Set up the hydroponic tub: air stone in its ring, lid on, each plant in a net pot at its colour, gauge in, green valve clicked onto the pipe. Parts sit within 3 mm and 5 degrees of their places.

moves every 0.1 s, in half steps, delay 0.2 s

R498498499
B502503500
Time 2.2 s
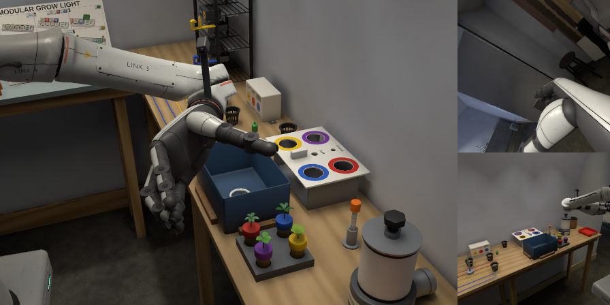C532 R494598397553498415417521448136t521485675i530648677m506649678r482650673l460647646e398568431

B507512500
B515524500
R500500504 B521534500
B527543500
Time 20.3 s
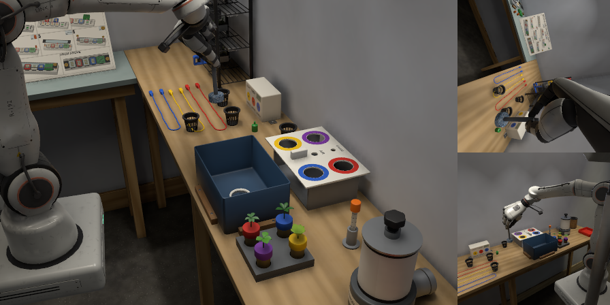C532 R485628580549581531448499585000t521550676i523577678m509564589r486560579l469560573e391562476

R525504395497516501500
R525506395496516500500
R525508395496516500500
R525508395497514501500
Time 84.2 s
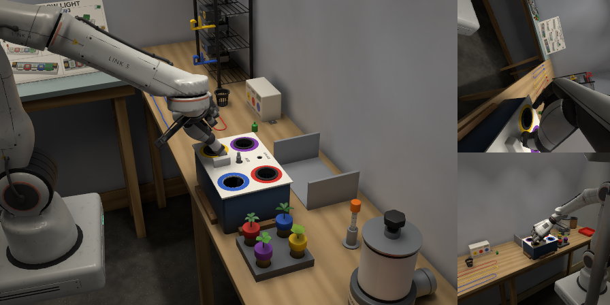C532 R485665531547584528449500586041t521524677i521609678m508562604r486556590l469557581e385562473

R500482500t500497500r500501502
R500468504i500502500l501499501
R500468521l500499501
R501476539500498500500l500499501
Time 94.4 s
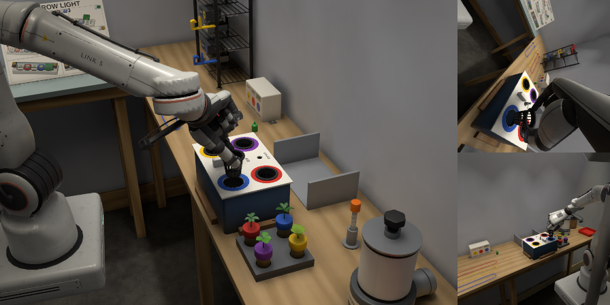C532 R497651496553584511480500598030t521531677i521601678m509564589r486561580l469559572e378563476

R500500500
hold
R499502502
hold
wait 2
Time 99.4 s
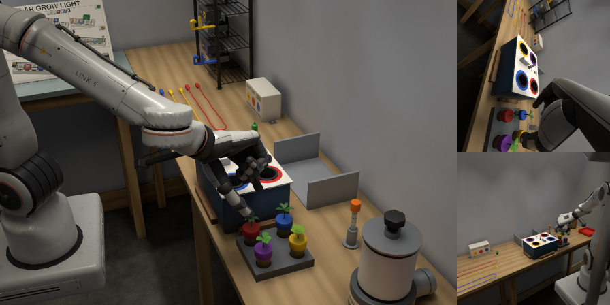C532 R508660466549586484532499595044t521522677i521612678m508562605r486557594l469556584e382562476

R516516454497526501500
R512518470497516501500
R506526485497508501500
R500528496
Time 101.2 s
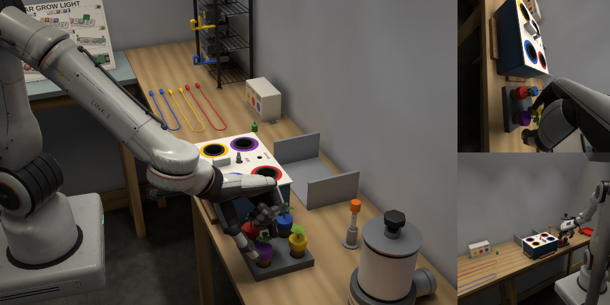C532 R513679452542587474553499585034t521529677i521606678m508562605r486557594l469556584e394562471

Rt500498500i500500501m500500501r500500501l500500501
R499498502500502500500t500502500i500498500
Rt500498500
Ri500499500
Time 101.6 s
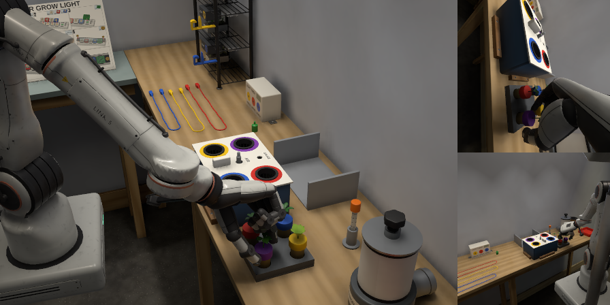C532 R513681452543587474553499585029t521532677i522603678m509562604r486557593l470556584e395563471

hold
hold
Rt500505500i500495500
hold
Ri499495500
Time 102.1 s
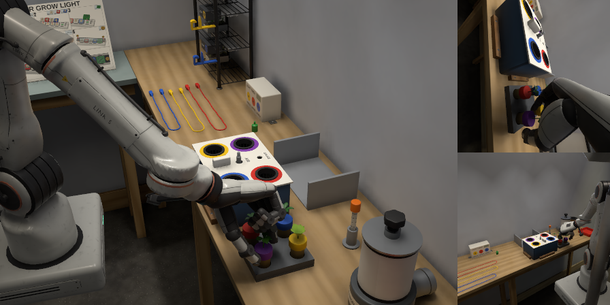C532 R513681452542587473554499584030t521531677i522603678m509561605r486557594l470556585e395562471

Rt500504500i499495500
Rt500504500i500494500
Rt500504500i500494500
Rt500504500i500494500
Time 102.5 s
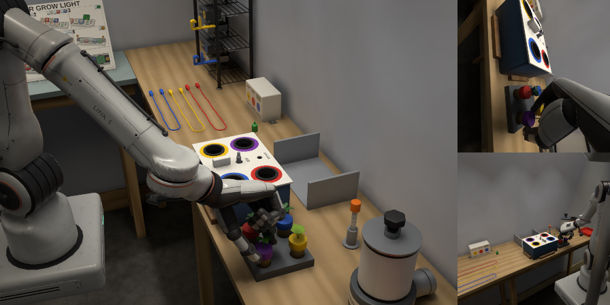C532 R513681452542587473554499584022t521536677i521598678m509561605r486557594l470556585e395562471

Rt500501499i500497499
Rt500504499i500494498m500500498r500500498l501500498
Rt501506498i501493498m500500495r500500496l501500496
R498490499t501507499r500500496
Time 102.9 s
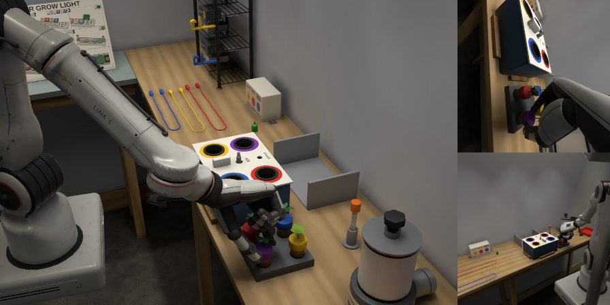C532 R513681452542587473554499584019t521538677i522594678m509561605r486557594l470556585e395562471

R498472499m500500495r500500496l501501496
R501454503t500507499m500500496r500500496l501501496
R500442509500498500500m500500496r500500496
R498432524500494500500m500500496r500501496l500501497
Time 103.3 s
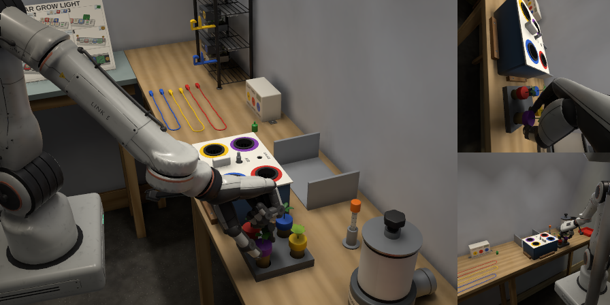C532 R513678452542587473554499584018t522538677i522593678m509562599r486557589l470556580e393562471

R496422545500488500500i500493498m500500496r500501496l500501497
R495416559500482500500m500500496r499501496l500501497
R493414562500480500500m500500496r499501496l500501497
R493416567500480500500
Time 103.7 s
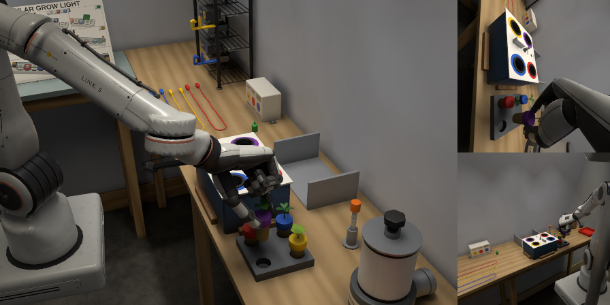C532 R512662460544586476548500588018t521538677i522593678m509562594r486558584l470558575e384562475

R492422573502480501500t500508498i501494499m500501497r500502498l500501498
R492434582502478501500
R491450591502474501500
R492468598502472501500t501506499m500501499r499502499
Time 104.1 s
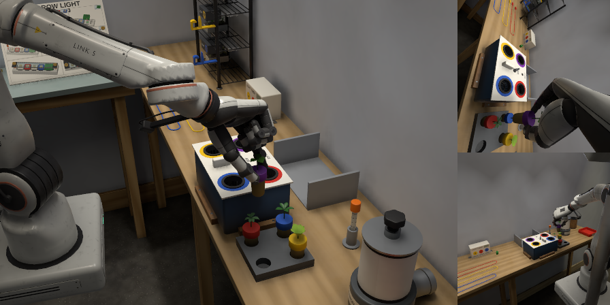C532 R511644476548586482535500594018t521539676i521593678m509562590r486559580l469559573e376563477

R492486603502470501500
R490498606504468502500
R490502606504468500500
R492506607503468499500
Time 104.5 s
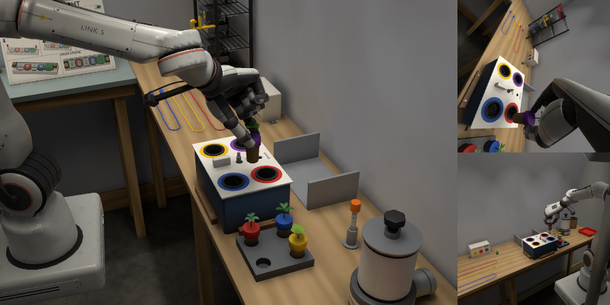C532 R509638498550586491515502599018t522539676i521594678m509564589r485561580l469559572e375563475

R490514606502470501500
R489516603504472502500
R490518597504472500500
R493520580504476500500
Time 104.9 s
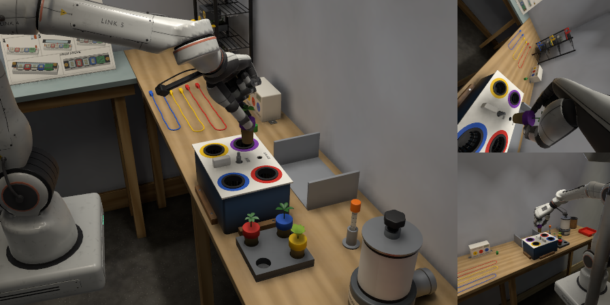C532 R506640522550587502493502600018t522539676i521594678m509564589r485561580l469559572e380562473

R495522559504482500500
R497526535504488500500
R499532515
R498528504
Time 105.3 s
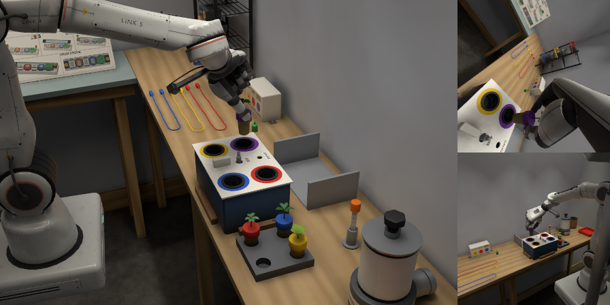C532 R505645538549587511477501597018t522539676i521594678m509564589r485561580l469559572e389562474

R498514499
hold
hold
hold
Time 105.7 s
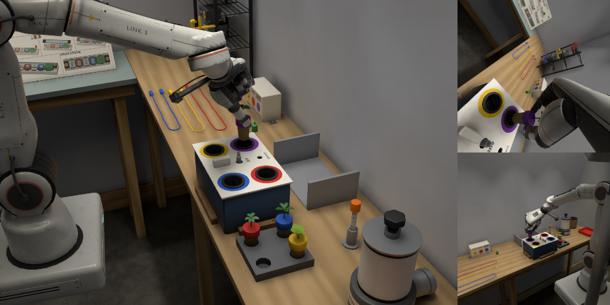C532 R505649539549587512476500597018t522539676i521594678m509564589r485561580l469559572e391562475

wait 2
R500510500
R500524500
R499532497
R499534497t499507498
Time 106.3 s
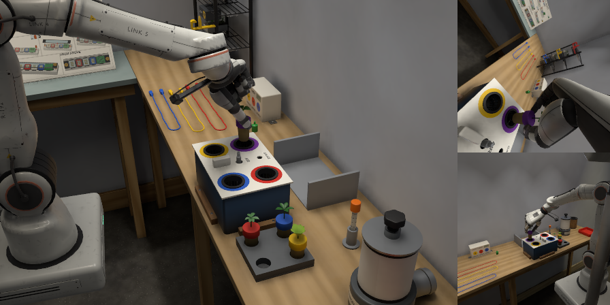C532 R505652539548587512476500597018t522539676i521594678m509564589r485561580l469559572e392562475

R499536497
R498536499
R498534499
R498528499
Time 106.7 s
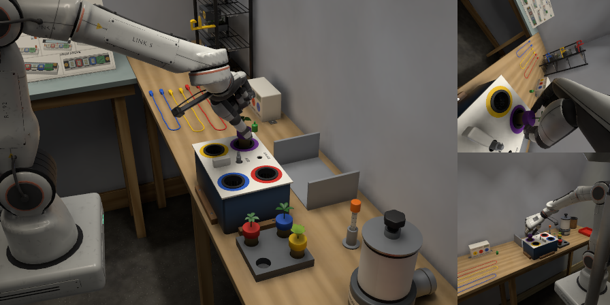C532 R505659539548587512476500597018t520539676i521594678m509564589r485561580l469559572e394562476

R498516499
hold
hold
hold
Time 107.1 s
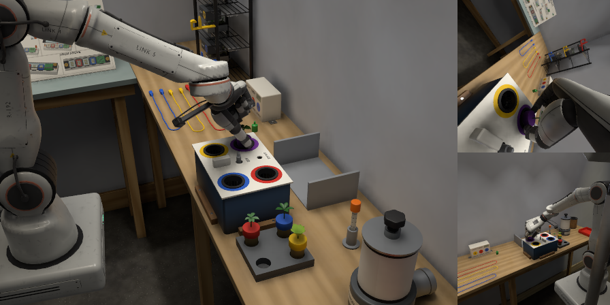C532 R505664539548587512476500597018t520539676i521594678m509564589r485561580l469559572e396563476

Rt501507499
R499498497
hold
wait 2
Rt501503499i501496499
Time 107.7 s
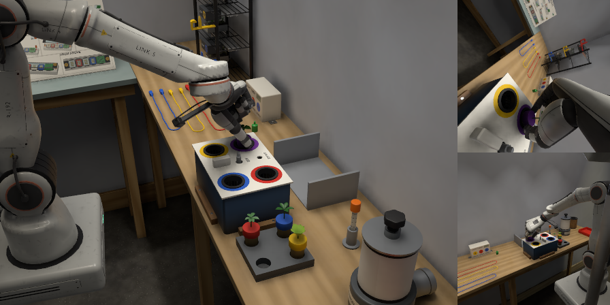C532 R505664539548587512476500597018t521539676i521594678m509564589r485561580l469559572e396563476

Rt500500499i500499500
Rt500499500i500501500
Rt500499500i500502500
Rt500498500i500503500
Rt500497500i500503500
Rt500497500i500504500m500499503r500499502l500499502
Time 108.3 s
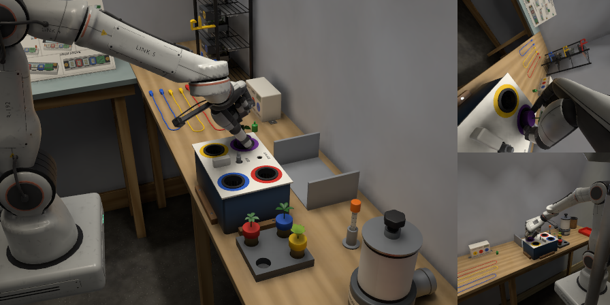C532 R505664539548587512476500597022t521537676i521596678m509564589r485561580l469559572e396563476

Rm500499508r500500505
Rt501498501m500498512r500498505l501497507
Rm500498510r500498509l501498505
Rm500500503l502497505
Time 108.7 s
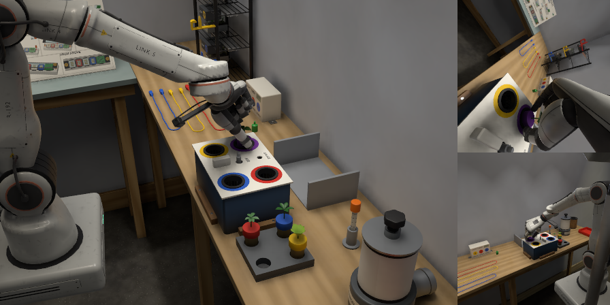C532 R505664539548587512476500597025t521534676i521600678m509562594r485560583l468558574e396563476

Rm500500503r500499507l501499506
Rm500500503r500500503
Rm500500503r500500503l500501504
Rm500501503r500499501
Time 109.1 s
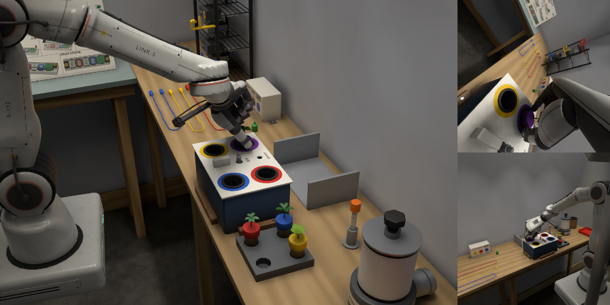C532 R505664539548587512476500597027t521533677i522600678m509561602r486558592l470555583e396563476

R499488497t500497500i500503500
R499470497
R500452496
R500444491
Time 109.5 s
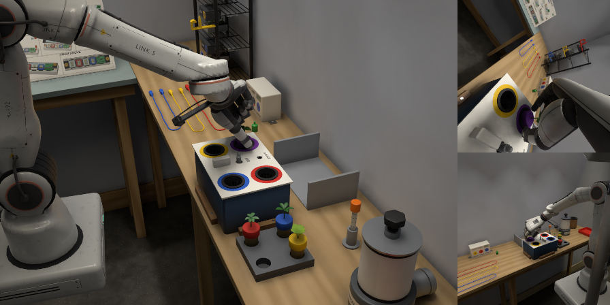C532 R505661539549587512476500597030t521531677i522602678m509562605r486557594l469556585e395562476

R507448479500504500500
R510466465500512500500
R518482446500520500500
R524494427500526500500
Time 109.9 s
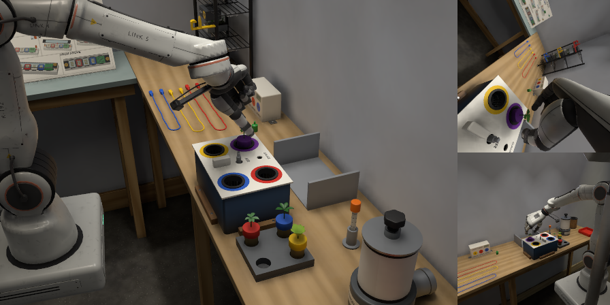C532 R507651535549586510480500598031t521530677i522603678m509562605r486557594l469556585e391562474

R528498415498528499500
R529498409498530499500
R529500404497530501500
R529502404497530501500
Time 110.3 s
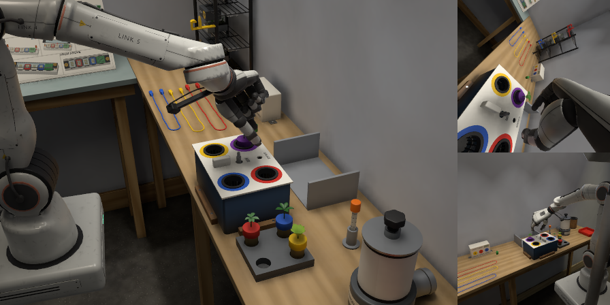C532 R512650519550586502498499600031t521530677i522603678m509562605r486557594l469556585e388562474

R530500407498532499500
R531500405498532499500
R530504407498532499500
R529510413496532498500
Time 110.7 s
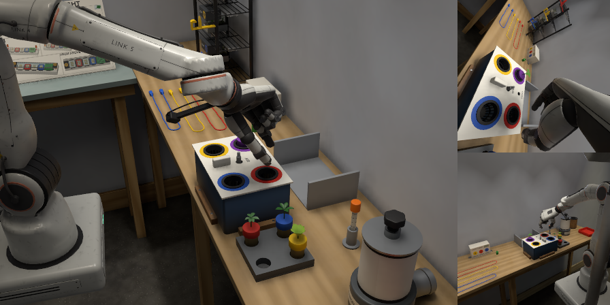C532 R519651498549587491521499598031t521530677i522603678m509562605r486557594l469556585e387562474

R528518415496530500500
R529528413497526501500
R529534413498526499500
R528536420498526499500
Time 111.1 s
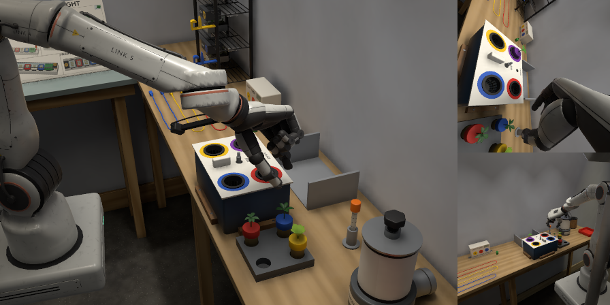C532 R526654476544587479544499590031t521530677i522603678m509562605r486557594l469556585e391562473

R522536435496522498500
R515534451496516498500
R506536472
R501536489498504499500
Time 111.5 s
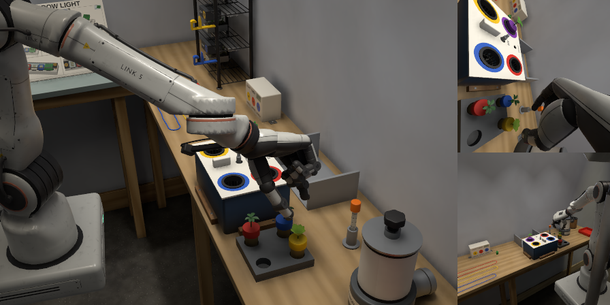C532 R531661462541587473557499582031t521530677i522603678m509562605r486557594l469556585e397563472

R499528497
hold
R499500502
hold
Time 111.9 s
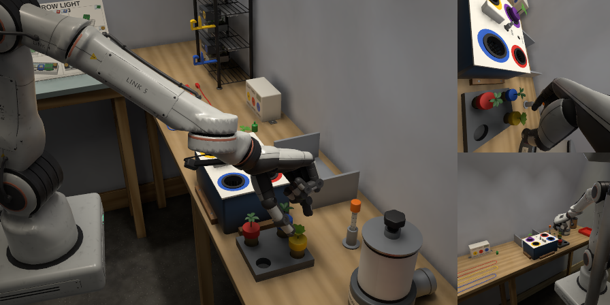C532 R532668459540587471559500581031t521530677i522603678m509562605r486557594l469556585e401563471

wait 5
R497500501
hold
hold
hold
R500516500
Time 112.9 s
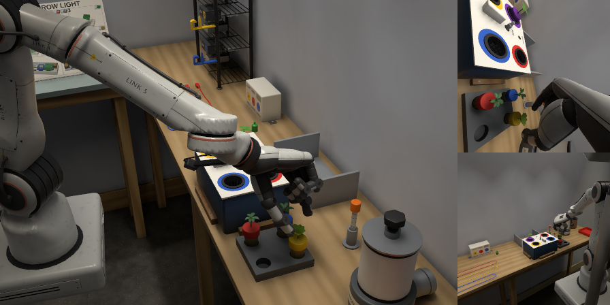C532 R532668459540587471559500581031t521530677i522603678m509562605r486557594l469556585e401563471

R501534498
R501544498
R498542499
R497540501
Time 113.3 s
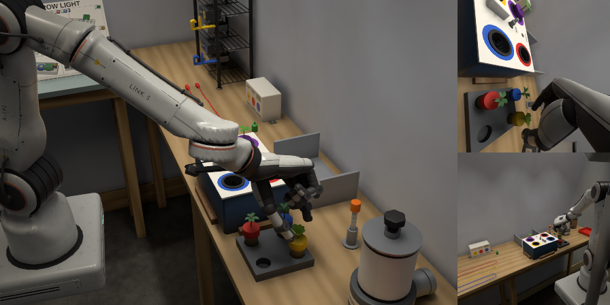C532 R532674459540587471559500581031t521530677i522603678m509562605r486557594l469556585e404564470

R498532499
R498518499
hold
hold
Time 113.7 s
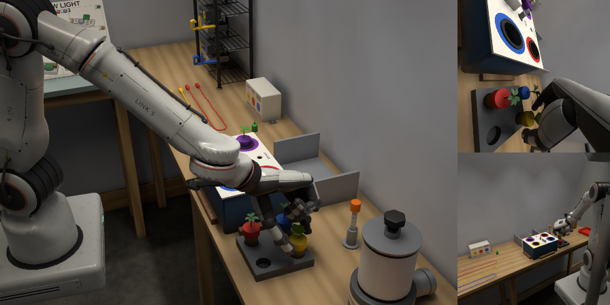C532 R532681459540587471559500581031t521530677i522603678m509562605r486557594l469556585e408565469

hold
hold
R497496501
R497494501
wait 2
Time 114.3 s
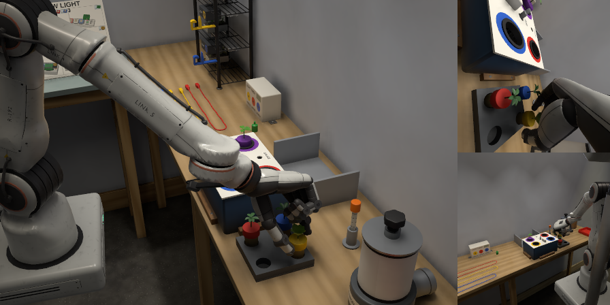C532 R532681459540587471559500581031t521530677i522603678m509562605r486557594l469556585e408565469

hold
Rt500507500i500495500
hold
Rt500507500i500495500
Rt500506500i500494500
Rt500505500
